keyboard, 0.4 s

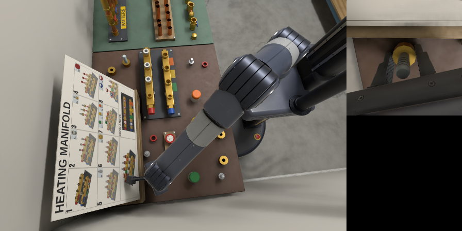R -51 782 -5, -13 99 -5, -39 -1 92, 37. Base. Camera 801, 3 95 31, 100 -3 0

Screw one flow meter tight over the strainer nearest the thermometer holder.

> r7 x11
